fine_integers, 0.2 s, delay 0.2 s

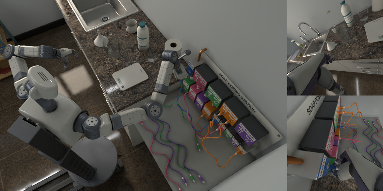R 682 -510 233, 64 -8 -76, -59 -68 -43, 1, tips 15 37 124, 15 61 126, 6 45 63, -10 43 56, -22 42 51. L 400 199 272, 0 0 -100, -100 0 0, 96, tips 15 12 123, 21 -106 124, 4 -106 125, -13 -107 122, -28 -104 102. Base. Camera -152 -688 1375, 42 26 -87, 47 -88 -4
68206,-50985,23343,-25262,11363,-9771,97,1501,3684,12388,1533,6066,12624,638,4496,6287,-1015,4269,5580,-2160,4168,5093,40014,19882,27225,-22225,22201,-18,9600,1510,1200,12309,2107,-10567,12423,400,-10621,12530,-1252,-10689,12155,-2813,-10439,10221,0,0,0

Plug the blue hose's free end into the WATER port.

67766,-51077,23051,-25283,11059,-9836,835,1459,3032,12410,1456,6621,12612,636,4498,6397,-1020,4247,5577,-2083,4091,5144,40184,19849,27159,-22232,22208,6,9600,1510,1197,12309,2107,-10566,12423,400,-10620,12530,-1252,-10689,12155,-2813,-10439,10221,-6,5,-1
